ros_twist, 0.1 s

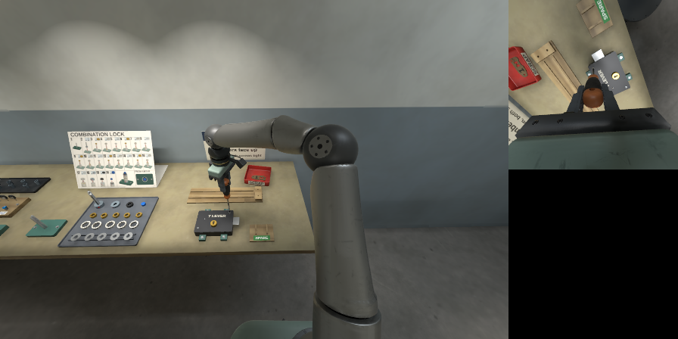R 542 271 211, 0 -2 -100, -92 38 0, 31. Camera 16 150 749, 76 1 -65, 1 -100 0

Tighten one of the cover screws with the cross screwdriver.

twist: {linear: {x: 0.005, y: 0.006, z: 0.000}, angular: {x: 0.02, y: -0.01, z: -2.16}}
gripper: {position: 0.022}
